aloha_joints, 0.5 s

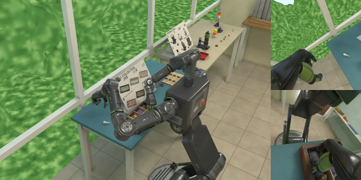R joints 82 37 -108 102 -61 62 91, 336 -94 31, 0 0 -100, -75 66 0, 22, tips 14 22 124, 15 73 126, 6 45 64, -10 42 57, -22 41 52. L joints 133 82 -106 118 82 -85 45, 421 377 330, -1 -1 -100, -99 -17 1, 30, tips 15 -16 124, 15 -78 125, 6 -44 74, -10 -40 66, -21 -39 60. Torso joints 438. Base. Camera -590 1308 1398, 51 -64 -57, -78 -62 0
[2.330, 1.423, -1.852, 2.057, 1.437, -1.483, 0.786, 0.31, 0.015, -0.016, 0.124, 0.015, -0.078, 0.125, 0.006, -0.044, 0.074, -0.010, -0.040, 0.066, -0.021, -0.039, 0.060, 1.439, 0.651, -1.893, 1.772, -1.063, 1.086, 1.591, 0.23, 0.014, 0.022, 0.124, 0.015, 0.073, 0.126, 0.006, 0.045, 0.064, -0.010, 0.042, 0.057, -0.022, 0.041, 0.052, 0.438, 0.000, 0.000, 0.000]

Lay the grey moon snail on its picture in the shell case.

[2.330, 1.424, -1.852, 2.058, 1.437, -1.483, 0.786, 0.31, 0.015, -0.016, 0.124, 0.015, -0.078, 0.125, 0.006, -0.044, 0.073, -0.010, -0.040, 0.065, -0.021, -0.039, 0.060, 1.487, 0.692, -1.874, 1.818, -1.039, 1.111, 1.629, 0.30, 0.014, 0.017, 0.124, 0.015, 0.076, 0.125, 0.006, 0.044, 0.065, -0.010, 0.043, 0.058, -0.021, 0.041, 0.053, 0.439, 0.000, 0.000, 0.000]
